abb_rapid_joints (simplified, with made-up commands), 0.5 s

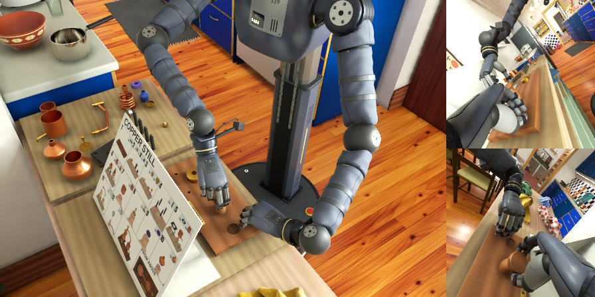R joints 71 2 -101 73 59 -39 25, 510 161 894, -1 0 -100, 51 86 -1, 39, tips 12 17 124, 24 72 125, 6 70 125, -10 40 63, -21 39 56. L joints 23 32 -13 55 101 -93 -105, 478 265 843, 1 -50 -87, 0 87 -50, 2, tips 16 -39 123, 21 -56 125, 4 -56 126, -12 -57 122, -27 -59 109. Torso joints 793. Base. Camera 1017 637 1758, -53 -48 -70, -67 74 0
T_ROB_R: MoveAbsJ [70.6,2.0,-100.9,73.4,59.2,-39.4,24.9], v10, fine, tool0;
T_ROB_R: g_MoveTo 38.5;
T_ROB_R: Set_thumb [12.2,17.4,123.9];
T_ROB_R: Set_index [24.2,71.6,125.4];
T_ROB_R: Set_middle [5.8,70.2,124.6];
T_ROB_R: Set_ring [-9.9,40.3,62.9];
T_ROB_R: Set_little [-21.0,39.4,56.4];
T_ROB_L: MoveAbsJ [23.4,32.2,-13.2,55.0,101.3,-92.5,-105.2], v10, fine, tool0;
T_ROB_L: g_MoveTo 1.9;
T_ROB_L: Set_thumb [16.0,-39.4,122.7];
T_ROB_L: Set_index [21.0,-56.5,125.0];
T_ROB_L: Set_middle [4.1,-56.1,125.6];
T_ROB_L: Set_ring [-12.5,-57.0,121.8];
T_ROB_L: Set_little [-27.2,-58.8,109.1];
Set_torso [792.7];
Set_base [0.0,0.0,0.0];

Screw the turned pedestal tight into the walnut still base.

T_ROB_R: MoveAbsJ [60.6,-7.6,-92.1,72.0,25.2,-75.8,82.1], v80, fine, tool0;
T_ROB_R: g_MoveTo 23.8;
T_ROB_R: Set_thumb [18.2,42.1,119.1];
T_ROB_R: Set_index [22.7,59.2,122.9];
T_ROB_R: Set_middle [5.5,60.2,121.3];
T_ROB_R: Set_ring [-9.7,41.2,57.5];
T_ROB_R: Set_little [-20.8,39.4,52.5];
T_ROB_L: MoveAbsJ [24.1,31.3,-13.8,51.7,100.6,-92.5,-107.4], v30, fine, tool0;
T_ROB_L: g_MoveTo 28.6;
T_ROB_L: Set_thumb [12.0,-12.1,126.8];
T_ROB_L: Set_middle [4.1,-56.0,125.7];
T_ROB_L: Set_ring [-12.5,-57.4,121.9];
T_ROB_L: Set_little [-27.1,-58.7,109.1];
